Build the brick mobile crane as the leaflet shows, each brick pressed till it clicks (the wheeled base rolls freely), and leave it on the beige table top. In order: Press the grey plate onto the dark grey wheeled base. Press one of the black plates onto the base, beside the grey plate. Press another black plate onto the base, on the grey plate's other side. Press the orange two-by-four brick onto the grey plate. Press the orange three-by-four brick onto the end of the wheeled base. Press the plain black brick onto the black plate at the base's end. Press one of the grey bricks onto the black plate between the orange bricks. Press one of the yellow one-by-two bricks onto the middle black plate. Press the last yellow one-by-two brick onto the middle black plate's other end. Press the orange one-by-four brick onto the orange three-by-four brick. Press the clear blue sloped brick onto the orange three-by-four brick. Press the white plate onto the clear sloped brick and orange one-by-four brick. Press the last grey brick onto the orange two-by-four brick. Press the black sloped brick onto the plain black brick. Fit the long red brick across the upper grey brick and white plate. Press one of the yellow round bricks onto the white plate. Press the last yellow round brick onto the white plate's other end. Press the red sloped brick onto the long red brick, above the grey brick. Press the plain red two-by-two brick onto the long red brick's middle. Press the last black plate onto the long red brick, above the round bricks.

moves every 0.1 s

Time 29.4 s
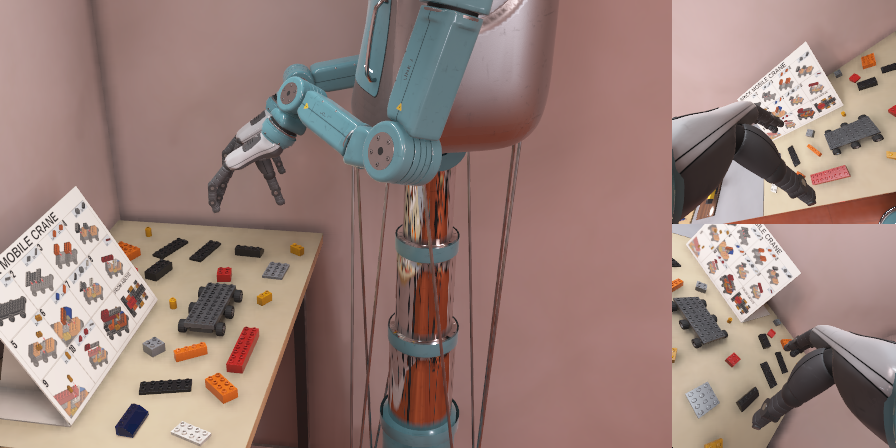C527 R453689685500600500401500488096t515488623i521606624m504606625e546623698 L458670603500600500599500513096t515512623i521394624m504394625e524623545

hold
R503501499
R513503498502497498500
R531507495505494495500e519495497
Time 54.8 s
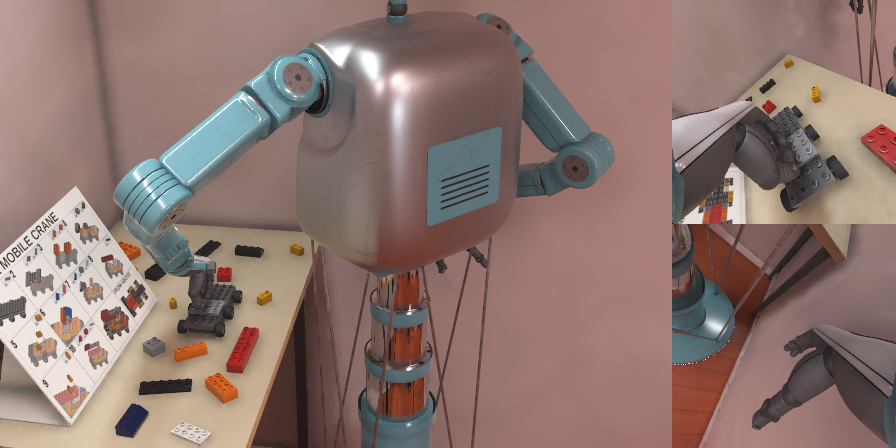C527 R573751684541591495422537551096t515488623i521606624m504606625e621664634 L430736621508600499483500401002t518468606i519444607m506457574e428641546

L501500500502500507500t500497500i500499501m500500501
L500501500501501506500t500496500
L500503500501500504500t500498499i500503499m500500499e503503498
L500505500t501493496i502508496m500500497e501504501
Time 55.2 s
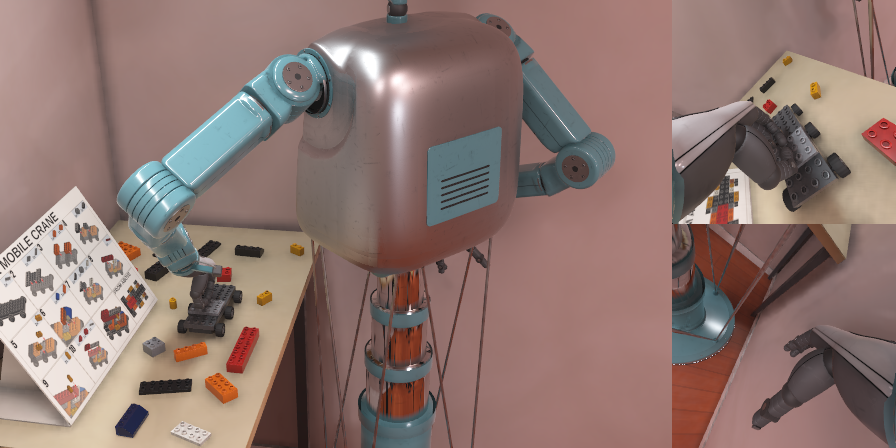C527 R573751684541591495422537551096t515488623i521606624m504606625e621664634 L430737621500600501483501401000t518464606i519444607m506457574e429641544

L500510498500500500500t500500499i500501499m500499500e501505502
L499513497t500500501i500497501m500500501
L499515496
L499518495t499503504i498494505
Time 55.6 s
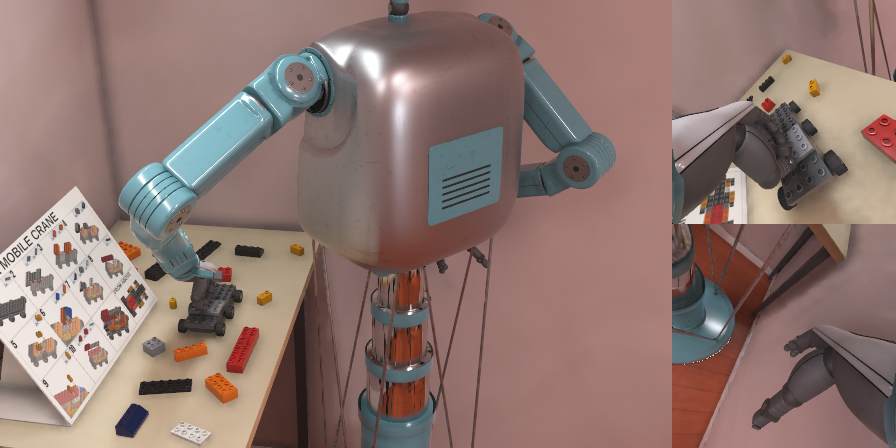C527 R573751684541591495422537551096t515488623i521606624m504606625e621664634 L430739621500600502483502401000t518460602i520446603m506457574e429643545

L499518494t500504504i499498504
L499513495t499501503i499501503m500500497
L500505497t500497501i500504502
L500495500t500495500i500505501m500500497
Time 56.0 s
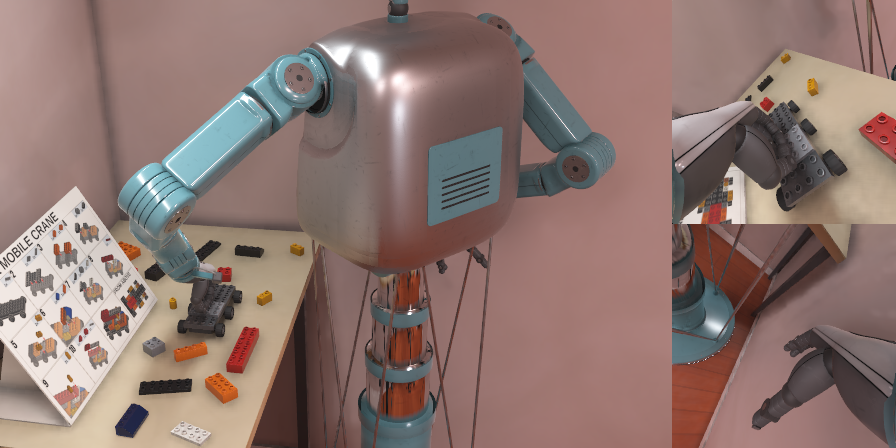C527 R573751684541591495422537551096t515488623i521606624m504606625e621664634 L430739621500600501483501401000t519460603i520448604m507457572e429643546

L500489501m500500497
L499483500t500496499i500502500m500500497
L491479493t499504503i499495503m500500502
L483479489m500501503
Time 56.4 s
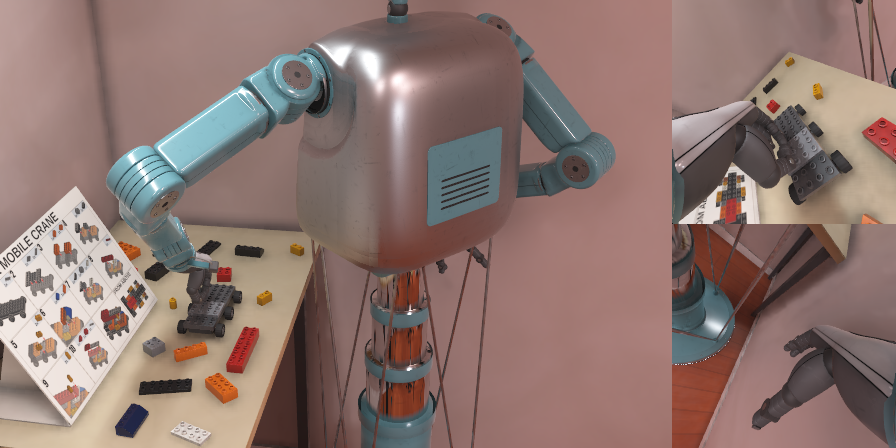C527 R573751684541591495422537551096t515488623i521606624m504606625e621664634 L429733620500600501483501401000t518460604i519447606m507457570e425635545

L485486492
Lm500500502
hold
hold
